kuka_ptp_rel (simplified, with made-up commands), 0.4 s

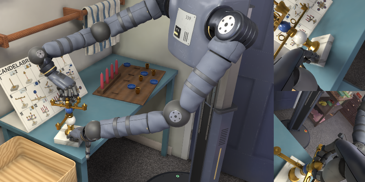R joints 60 22 -59 49 88 -105 -119, 547 -185 211, 0 0 -100, -81 59 0, 18, tips 15 30 124, 24 62 126, 6 63 125, -10 40 66, -22 39 60. L joints 31 0 -42 49 66 -46 -76, 527 -67 32, 12 -15 -98, -13 98 -17, 96, tips 15 12 123, 21 -105 124, 4 -106 125, -13 -107 122, -28 -104 102. Torso joints 848. Base. Camera 735 935 882, -36 -79 -49, -91 40 3

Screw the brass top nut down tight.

R: PTP_REL {A1 -0.97, A2 1.14, A3 1.42, A4 1.66, A5 0.52, A6 1.58, A7 3.80}
R: GRIP(0.5)
R: SET_thumb({thumb_x 0.1, thumb_y 1.2, thumb_z -0.7})
R: SET_index({index_x -0.2, index_y -1.3, index_z -0.6})
R: SET_middle({middle_x 0.0, middle_y -4.6, middle_z 0.1})
L: PTP_REL {A1 0.04, A2 -0.04, A3 0.00, A4 -0.08, A5 0.00, A6 0.01, A7 -0.01}
